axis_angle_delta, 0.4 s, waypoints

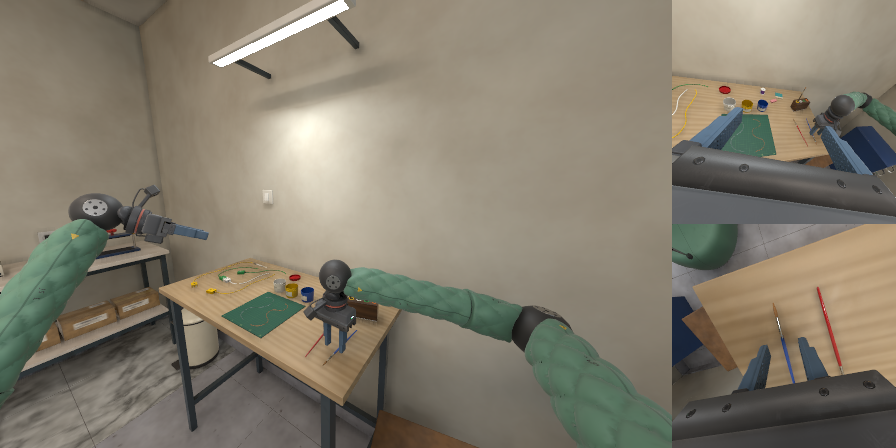R 692 -208 32, 0 0 -100, 81 58 0, 40. L 857 139 344, 25 -90 -36, -94 -31 13, 110. Camera 151 -30 492, 93 -31 -19, -32 -95 0

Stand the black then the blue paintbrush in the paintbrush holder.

right position: 0.0 0.1 -1.1; rotation: 0.05 0.12 0.99 0.5; gripper: 2.9
left rotation: -0.56 -0.82 0.07 0.1
